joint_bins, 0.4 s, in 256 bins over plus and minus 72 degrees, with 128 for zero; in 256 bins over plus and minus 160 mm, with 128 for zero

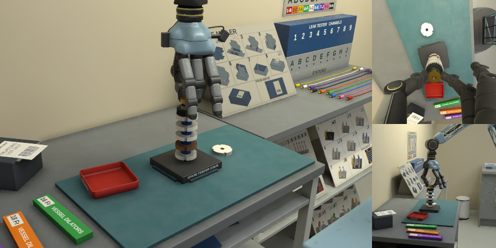R joints 36 24 49 111 -21 54 -140, 638 38 197, 0 1 -100, -96 28 0, 26, tips 0 -25 176, 30 95 176, 0 24 179, -30 94 176. Torso joints 502. Camera -60 639 505, 70 -60 -38, -65 -76 2

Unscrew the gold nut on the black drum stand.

126 127 125 128 130 128 138 48 128 123 129 128 128 128 128 136 129 128 128 128 128
